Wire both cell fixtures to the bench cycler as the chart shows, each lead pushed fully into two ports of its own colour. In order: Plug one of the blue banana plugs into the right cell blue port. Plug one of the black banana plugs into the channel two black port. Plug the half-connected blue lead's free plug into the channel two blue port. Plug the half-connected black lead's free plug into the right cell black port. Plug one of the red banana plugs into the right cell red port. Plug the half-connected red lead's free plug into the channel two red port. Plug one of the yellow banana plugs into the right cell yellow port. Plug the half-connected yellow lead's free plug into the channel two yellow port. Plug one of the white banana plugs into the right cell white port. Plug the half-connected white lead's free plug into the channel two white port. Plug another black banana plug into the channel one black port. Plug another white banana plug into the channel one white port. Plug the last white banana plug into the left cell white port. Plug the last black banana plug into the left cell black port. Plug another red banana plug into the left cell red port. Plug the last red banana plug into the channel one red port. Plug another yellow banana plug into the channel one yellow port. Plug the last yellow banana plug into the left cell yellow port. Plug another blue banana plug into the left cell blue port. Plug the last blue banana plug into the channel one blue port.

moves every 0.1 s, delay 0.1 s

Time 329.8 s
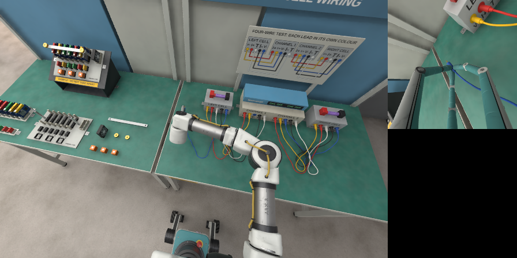C562 R482706389502558581499581442006t500492699i508504699m491505700e560640295

R560497487500503500500
R561498486500503500500i497499499e550495481
R562498486501503499500e551495478
R561498486501503499500e549496476
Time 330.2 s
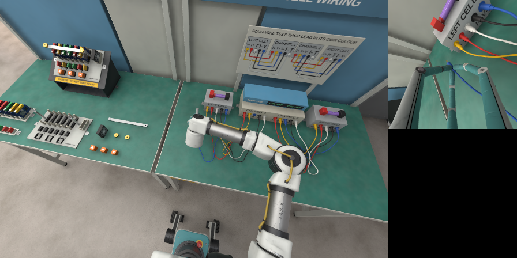C562 R505704384505558582496582442006t500492699i508504699m491505700e577638290

R561498486501503499500e548498474
R562498487500503500500e547499471
R562498486500503500500e545499469
R561497486500503500500e544501467
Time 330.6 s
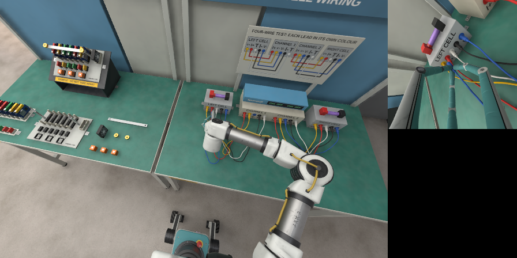C562 R526704380508557582495582444006t500492699i508504699m491505700e594636282

R561498486501504499500e543502465
R561498487m504499498e541503463
R561497487501503499500e539503461
R561497487501503500500m503500499e537504459
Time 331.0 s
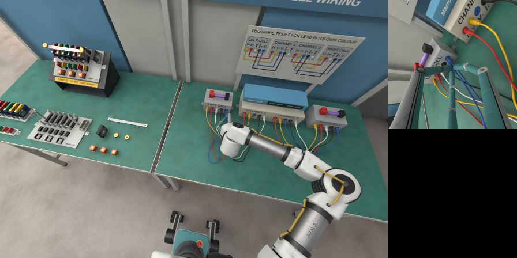C562 R545703376511556582493583445006t500492699i508504699m491504699e609636270

R562497486501503500500e535505457
R561498486501503500500e533506456
R561498487501503500500e529507457
R557500489500503500500m503499499e525507460
